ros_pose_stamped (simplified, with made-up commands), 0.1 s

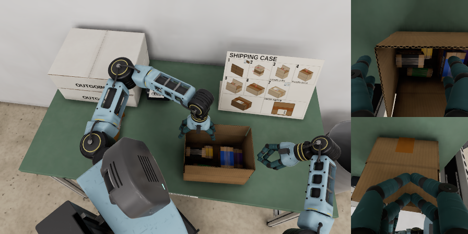R 515 -149 171, -35 54 -76, -73 -67 -14, 0, tips 18 -5 131, 19 8 130, -19 8 130, -19 -5 130. L 398 96 191, 0 0 -100, 68 -74 0, 112, tips 19 66 131, 19 -66 131, -19 -66 131, -19 66 131. Base. Camera 53 -177 1062, 33 38 -86, 73 -68 -2
right_pose: {position: {x: 0.5148, y: -0.1487, z: 0.1712}, orientation: {x: -0.868, y: 0.358, z: 0.282, w: 0.197}}
right_gripper: {position: 0.0000}
right_thumb: {thumb_x: 0.0184, thumb_y: -0.0049, thumb_z: 0.1306}
right_index: {index_x: 0.0186, index_y: 0.0082, index_z: 0.1303}
right_middle: {middle_x: -0.0186, middle_y: 0.0082, middle_z: 0.1302}
right_ring: {ring_x: -0.0186, ring_y: -0.0049, ring_z: 0.1305}
left_pose: {position: {x: 0.3977, y: 0.0964, z: 0.1914}, orientation: {x: -0.932, y: -0.363, z: 0.001, w: 0.001}}
left_gripper: {position: 0.1117}
left_thumb: {thumb_x: 0.0187, thumb_y: 0.0661, thumb_z: 0.1313}
left_index: {index_x: 0.0186, index_y: -0.0660, index_z: 0.1312}
left_middle: {middle_x: -0.0186, middle_y: -0.0662, middle_z: 0.1310}
left_ring: {ring_x: -0.0186, ring_y: 0.0655, ring_z: 0.1313}
base: {forward: 0.0000, left: 0.0000, turn_left: 0.000}

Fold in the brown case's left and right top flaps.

right_pose: {position: {x: 0.5019, y: -0.1351, z: 0.1652}, orientation: {x: -0.870, y: 0.357, z: 0.280, w: 0.194}}
right_thumb: {thumb_x: 0.0184, thumb_y: -0.0022, thumb_z: 0.1295}
right_index: {index_x: 0.0186, index_y: 0.0043, index_z: 0.1289}
right_middle: {middle_x: -0.0186, middle_y: 0.0044, middle_z: 0.1289}
right_ring: {ring_x: -0.0186, ring_y: -0.0017, ring_z: 0.1290}
left_pose: {position: {x: 0.4083, y: 0.0852, z: 0.1804}, orientation: {x: -0.932, y: -0.363, z: 0.000, w: 0.000}}
left_gripper: {position: 0.1112}
left_index: {index_x: 0.0186, index_y: -0.0659, index_z: 0.1313}
left_middle: {middle_x: -0.0186, middle_y: -0.0656, middle_z: 0.1316}
left_ring: {ring_x: -0.0186, ring_y: 0.0660, ring_z: 0.1316}
base: {forward: 0.0000, left: 0.0001, turn_left: 0.000}
